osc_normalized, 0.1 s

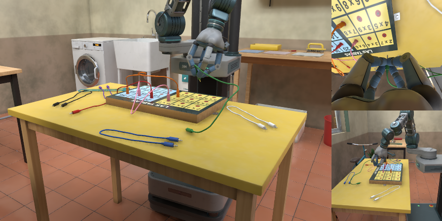R 522 195 162, 34 -18 -92, 86 45 23, 10, tips 0 -10 153, 10 0 152, 0 19 157, -16 0 156. Base. Camera 1471 548 349, -85 -44 -31, -46 89 -1

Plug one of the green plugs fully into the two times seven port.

[-0.024, -0.015, -0.100, 0.003, -0.022, -0.053, 1.00, 0.000, 0.000, 0.000, 0.000, 0.000, 0.000, 0.000, 0.000, 0.000, 0.000, 0.000, 0.000, 0.000, 0.000, 0.000]
